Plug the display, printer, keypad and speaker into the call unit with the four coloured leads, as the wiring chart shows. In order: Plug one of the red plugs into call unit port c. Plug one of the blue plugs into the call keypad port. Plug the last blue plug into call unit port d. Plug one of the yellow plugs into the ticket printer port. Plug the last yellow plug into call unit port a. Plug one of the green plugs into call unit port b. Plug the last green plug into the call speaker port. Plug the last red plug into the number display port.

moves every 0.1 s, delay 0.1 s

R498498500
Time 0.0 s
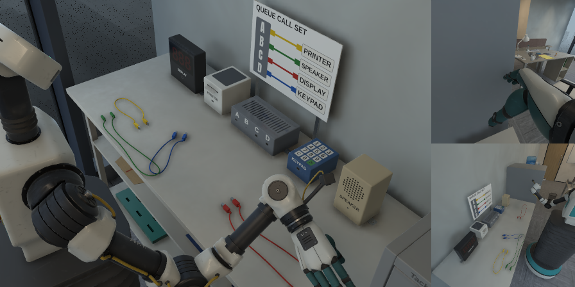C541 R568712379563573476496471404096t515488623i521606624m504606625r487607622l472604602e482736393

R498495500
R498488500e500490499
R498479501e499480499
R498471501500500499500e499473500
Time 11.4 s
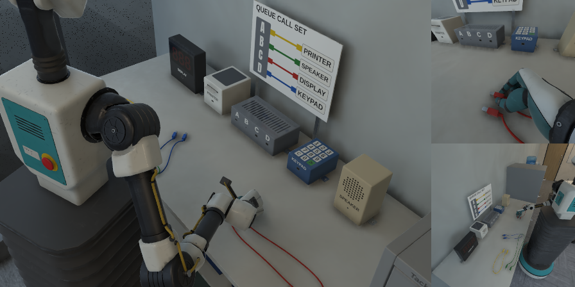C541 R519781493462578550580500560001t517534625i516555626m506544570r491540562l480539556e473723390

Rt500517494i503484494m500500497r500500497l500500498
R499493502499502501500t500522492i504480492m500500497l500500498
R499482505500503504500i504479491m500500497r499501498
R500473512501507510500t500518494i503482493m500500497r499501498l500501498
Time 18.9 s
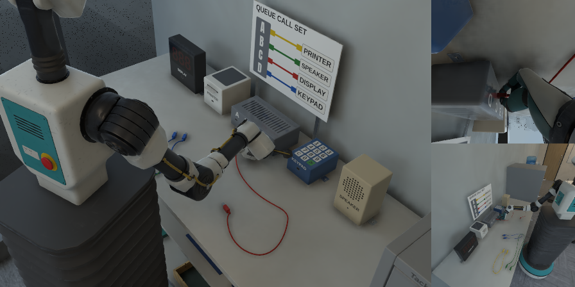C541 R537774566508508599471596494000t508540622i516558627m507545562r490543556l478542551e484726465

R497497500t508511496i503481492m500499505r500499504l501498502
R496498499t507494501i500501498m500497508r500498508l500499504
R496497499t506489501i499512499m500499506r500498505l500498505
R497497498t506488501i499510498m500500507l500499504
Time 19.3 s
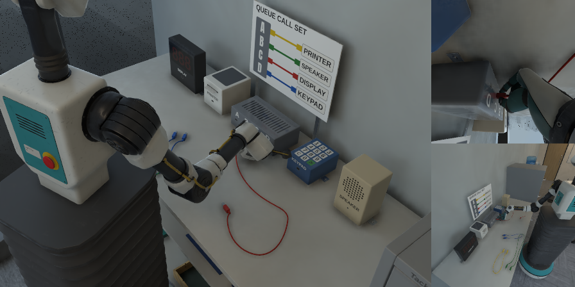C541 R537774566509507599472596495002t513534623i516561626m507543569r490541562l478540555e482727464

R497498498t503491501i499509499r500500502l500500502
Rt501497500i500502499m500500503l500500502
Ri500499500m500500501r500500502
Rt499501500r500500502
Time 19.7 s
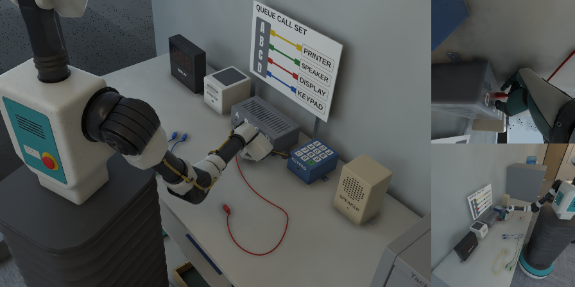C541 R536774566509507599473596495014t516527624i515568625m507544574r490541564l478539558e482727463

Rl501500502
R497498496r500500502
R495497490
R494496482
R493494476
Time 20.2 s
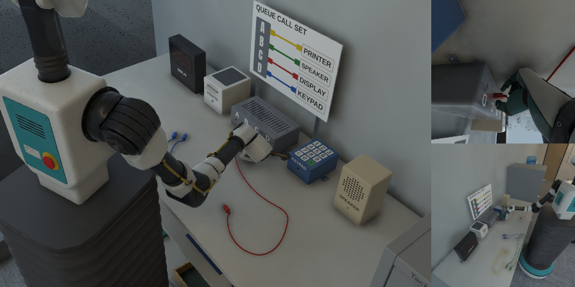C541 R535774563509507599472596495013t515527624i515567625m507544574r490541566l479539559e481728461

R492490474499500498500
R493483478498499495500
R496479478495496490500
R502479473490493483500
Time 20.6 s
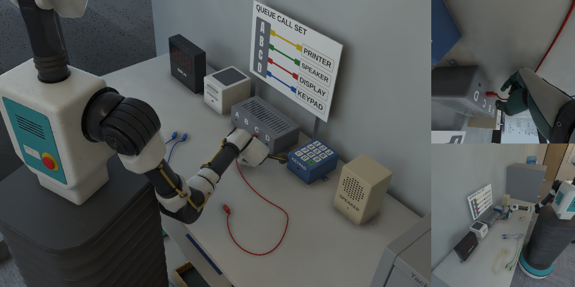C541 R533769553508510599477597492013t515527624i515567625m507544574r490541566l479539560e477733451

R507483468488492479500
R511486468487491477500
R512489470487491477500
R513491471487491477500
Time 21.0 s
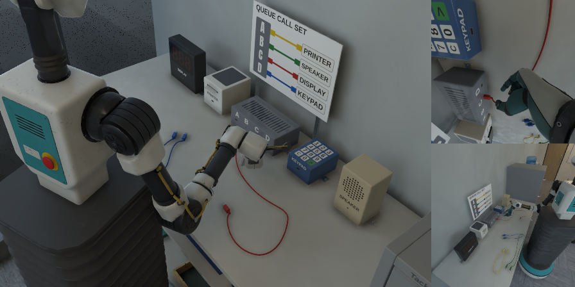C541 R536763538501528596513595472013t515527624i515567625m507544574r490541566l479539560e476735442

R514492471487491477500
R514493472487492477500
R514494473487492477500
R514495473487492477500
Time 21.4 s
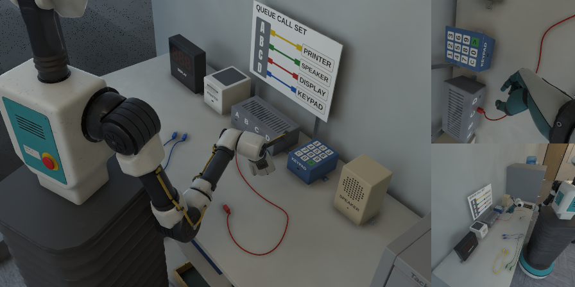C541 R542762527501543590543581461013t515527624i515567625m507544574r490541566l479539560e475735437

R514495474487492478500
R514496474487491477500
R512497477489492480500
R509498482491494484500
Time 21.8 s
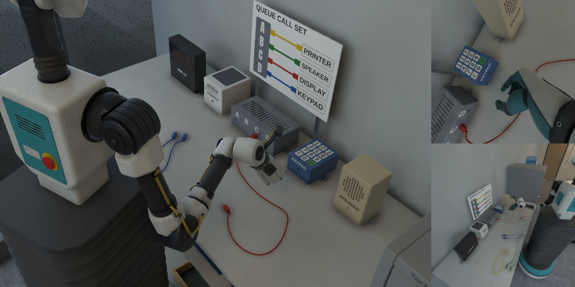C541 R549761516506559581571554455013t515527624i515567625m507544574r490541566l479539560e474735430

R506498489495497490500
R502499496498499495500
hold
hold
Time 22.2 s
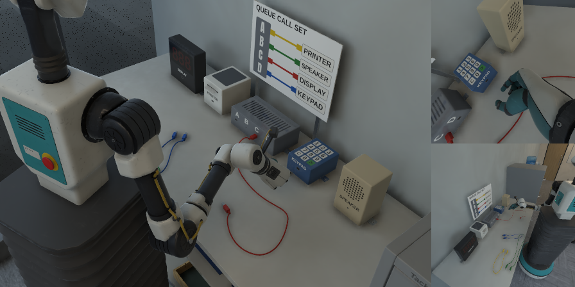C541 R551761511510563577579541456013t515527624i515567625m507544574r490541566l479539560e473735426

hold
B500502501
B500509503
B501519506
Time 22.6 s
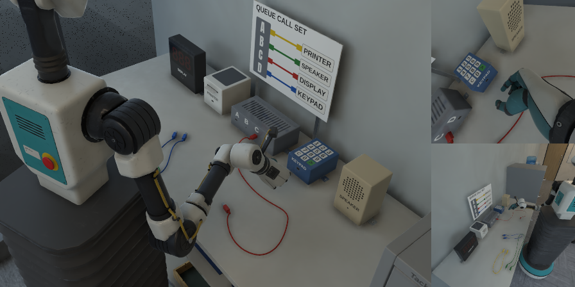C541 R551761512510563577579542456013t515527624i515567625m507544574r490541566l479539560e473735426

B501529510
B501539513
B501547515
B501554517
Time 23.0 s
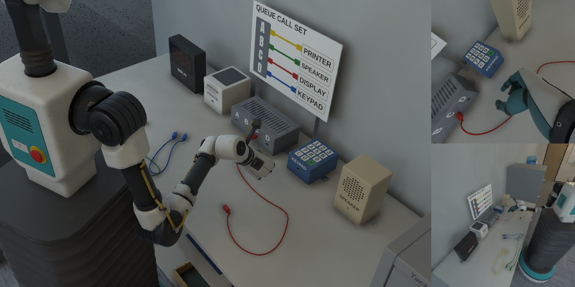C541 R537761524508563578581542458013t515527624i515567625m507544574r490541566l479539560e463736435

B501558519
B502562521
B502565522
B501565521
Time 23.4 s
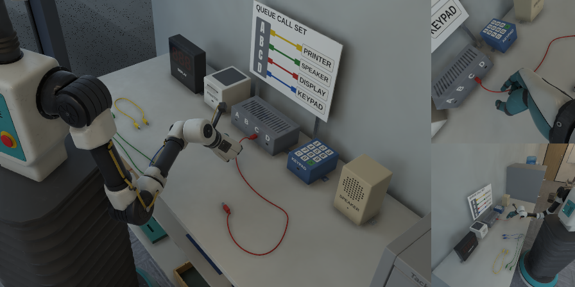C541 R510761545503563578583542463013t515527624i515567625m507544574r490541566l479539560e443735451

B501565521
B501561521
B501558519
B501552517
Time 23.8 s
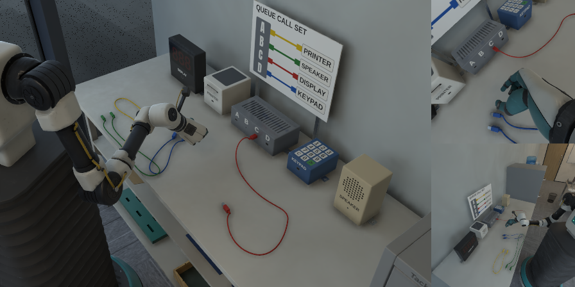C541 R481761566498563578585541468013t515527624i515567625m507544574r490541566l479539560e420735467

B501544515
B501536512
B501528509
B501518506
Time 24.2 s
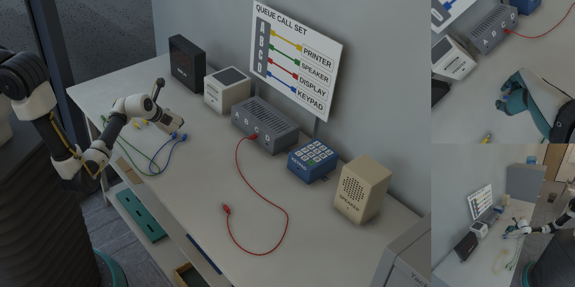C541 R460761579495563578587541472013t515527624i515567625m507544574r490541566l479539560e403735478

hold
hold
hold
hold
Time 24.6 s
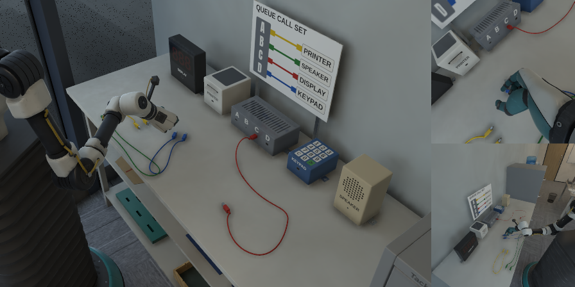C541 R457761581495563578587542473013t515527624i515567625m507544574r490541566l479539560e399735481

hold
hold
hold
hold
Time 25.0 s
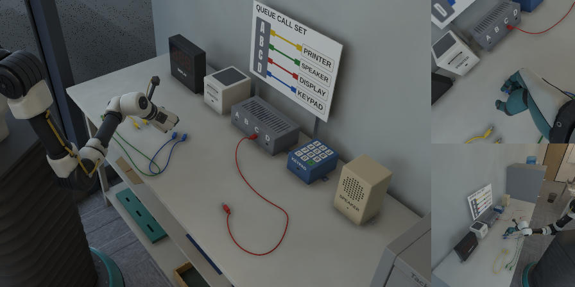C541 R457761581494563578587542473013t515527624i515567625m507544574r490541566l479539560e398735481

hold
hold
hold
R501500497497499496500
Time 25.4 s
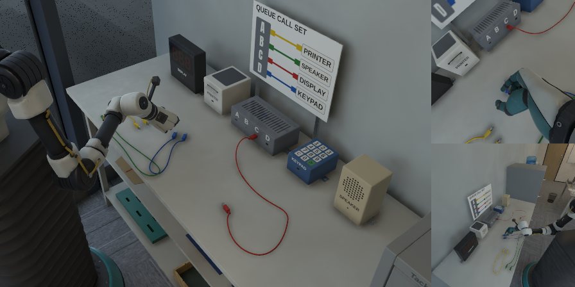C541 R457761580494563578587542473013t515527624i515567625m507544574r490541566l479539560e398735481

R504501493494499491500
R507504490492498487500
R509506488490498484500
R510511486489498483500
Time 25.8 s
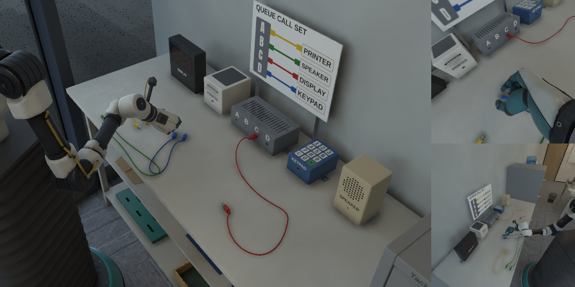C541 R461763576504571570593523471013t515527624i515567625m507544574r490541566l479539560e396736480

R509514486489498483500
R507517490491498487500
R504516494495499492500
R501510497498499496500
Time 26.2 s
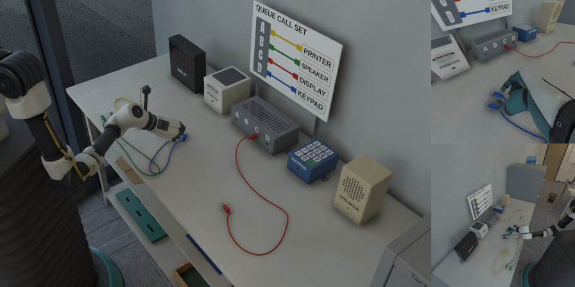C541 R465769571516577561596503472013t515527624i515567625m507544574r490541566l479539560e394736479

R500503499
hold
hold
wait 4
R500499501
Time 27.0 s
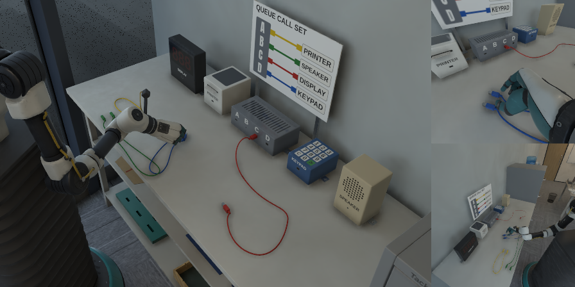C541 R465771571517578561596500473013t515527624i515567625m507544574r490541566l479539560e394736478

hold
hold
hold
R510507508500502499500
R519515514499503499500
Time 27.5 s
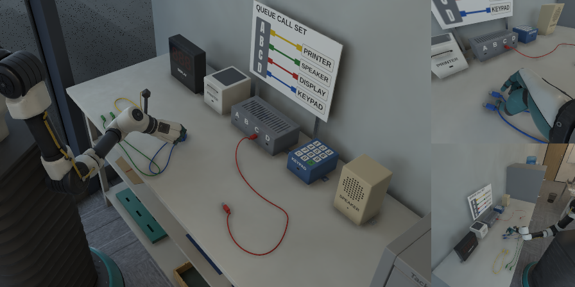C541 R465772571517578561596500473013t515527624i515567625m507544574r490541566l479539560e394736478

R516518512499502500500
R505516505
R499513500
R498508499
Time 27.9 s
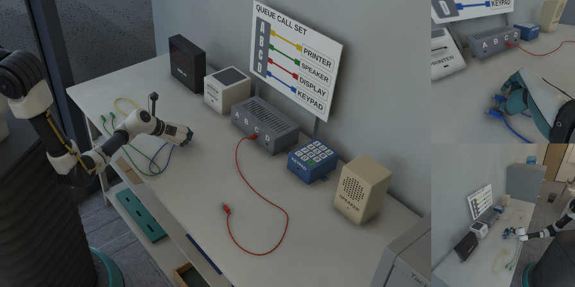C541 R471779575519578560595500470013t515527624i515567625m507544574r490541566l479539560e397736485

R499504500
R499500500
R499500500
Rt500504500i500496500
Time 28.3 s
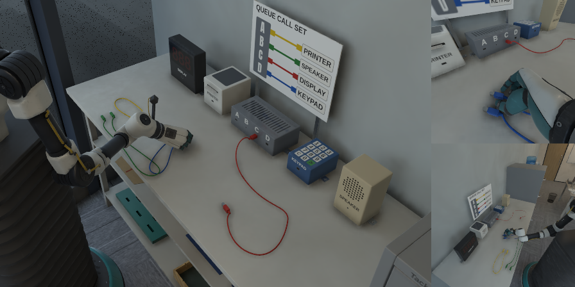C541 R471781575519578560595500470012t515528624i515567625m507544574r490541566l479539560e396736485

hold
hold
Rt499504500i500496500
Rt499504500
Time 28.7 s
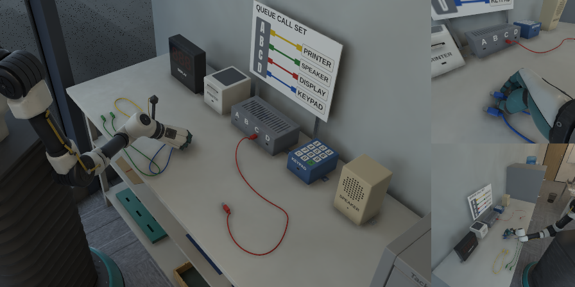C541 R471781575519578560595500470007t516531624i515563625m507544574r490541566l479539560e396736485

Ri501496500
Rt499505500i501496500
Ri500496500
Rt498505500i500496500
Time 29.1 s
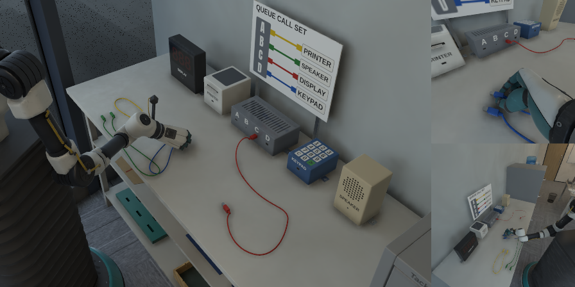C541 R471781575519578560595500470002t517534625i516559625m507544574r490541566l479539560e396736485

Rt499504499i500497499
Rt499509497i501492497m500500498r500500497l500500498
Rt500514494i502487494m500500497
Rt500515494i502487495l501500497
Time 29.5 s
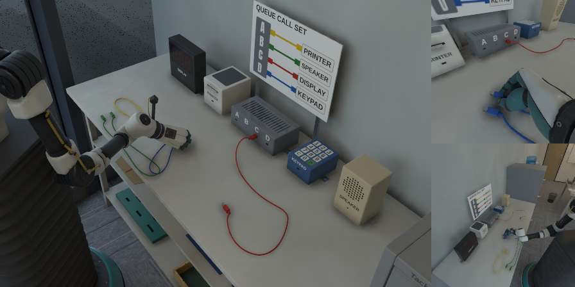C541 R471781575519578560595500470001t517535625i516558625m507544573r490541565l479540559e396736485

Rt499515495i502487496m500500497r500500497
Rm500500497l501500498
Ri502487495m500500497r500500497l500500498
Rm500500497r500500497l500500498
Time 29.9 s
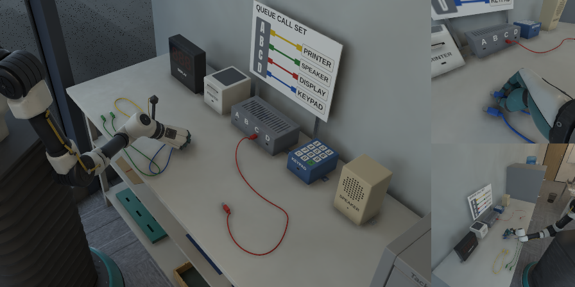C541 R471781575519578560595500470000t517536624i516557625m507544569r491541562l479540556e396736485

R499497500t500517494i503484494m500500497l500500498
R499487496500501499500t500518493i503483493m500500497r499500497l500501498
R498474491501503498500t501516494i503485494m500500497l500501498
R496461482502507498500t500510497i501490497m500500497r500501498l500501498
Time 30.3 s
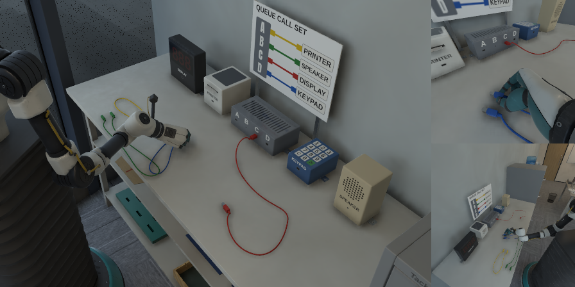C541 R471778574520578560595499469000t516536624i516557625m507544566r490540559l479540553e396736484

R494454473503510497500t500509497i501491497m500501498r500501498
R493453468503511496500t501511496i502489496l500501499
R492454465503512495500t501513496i502487495r500501499l500501499
R492454464503513495500t502515495i503485494r500502499
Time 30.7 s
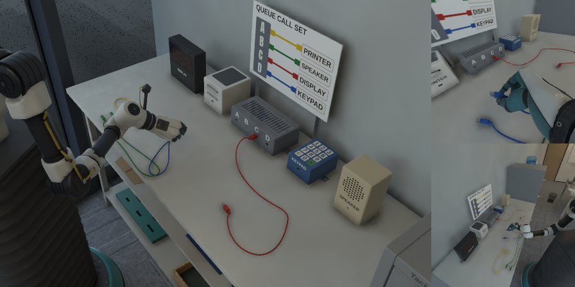C541 R469760562532574559590496456001t516536624i516558625m507545563r490541557l478541551e395736475

R492455464504513495500t502517494i503484493
R492456463504514495500t502519493i503482493
R492457462503514495500i502483493
R492457462503514495500
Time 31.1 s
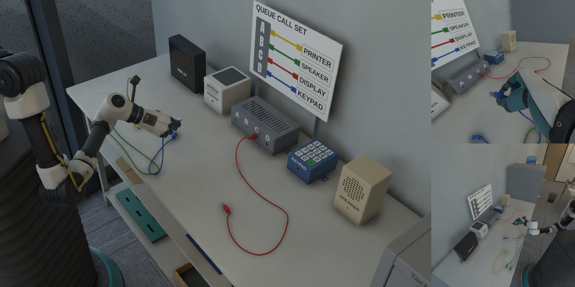C541 R466739544549568554578493438000t516536624i516557625m507545563r490543556l478542551e394733463

R492459463503514495500
R493466470503512496500
R495475479502509497500
R498486490501505498500
